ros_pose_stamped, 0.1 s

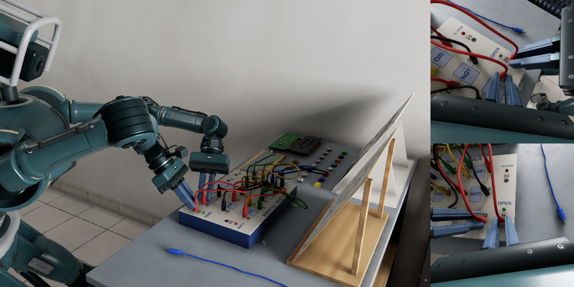R 468 -135 67, 54 -31 -78, -51 -86 0, 12. L 510 -100 65, -28 -60 -75, -91 43 0, 11. Base. Camera 314 -1067 600, 21 91 -36, 97 -23 0
right_pose: {position: {x: 0.4681, y: -0.1352, z: 0.0666}, orientation: {x: 0.911, y: -0.248, z: 0.319, w: 0.086}}
right_gripper: {position: 0.0118}
left_pose: {position: {x: 0.5098, y: -0.0999, z: 0.0650}, orientation: {x: 0.501, y: -0.789, z: 0.191, w: 0.299}}
left_gripper: {position: 0.0114}
base: {forward: 0.0000, left: 0.0000, turn_left: 0.000}

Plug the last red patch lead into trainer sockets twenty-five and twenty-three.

right_pose: {position: {x: 0.4678, y: -0.1343, z: 0.0692}, orientation: {x: 0.909, y: -0.248, z: 0.323, w: 0.085}}
right_gripper: {position: 0.0260}
left_pose: {position: {x: 0.5097, y: -0.0989, z: 0.0670}, orientation: {x: 0.500, y: -0.790, z: 0.193, w: 0.296}}
left_gripper: {position: 0.0224}
base: {forward: 0.0001, left: 0.0001, turn_left: 0.000}
